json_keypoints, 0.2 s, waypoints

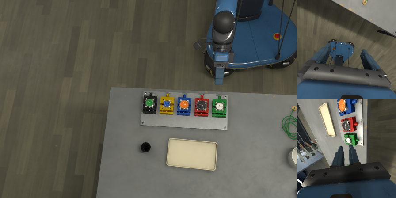R 587 -373 982, 65 -15 -75, -73 16 -67, 19. L 530 -25 1057, 1 -1 -100, 1 -100 1, 94. Camera 1077 -573 2218, -35 -6 -94, 13 99 -11
{"right": {"points": [509.2, -355.7, 1071.0, 601.5, -376.3, 994.6, 573.0, -370.0, 968.5]}, "left": {"points": [528.5, -23.6, 1177.1, 530.1, -81.9, 1057.7, 529.3, 32.1, 1056.4]}}

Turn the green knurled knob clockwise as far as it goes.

{"right": {"points": [497.4, -355.0, 1098.9, 601.7, -377.9, 1033.3, 549.2, -366.3, 985.4]}, "left": {"points": [528.8, -24.6, 1176.7, 530.4, -82.8, 1057.3, 529.7, 31.2, 1056.1]}}
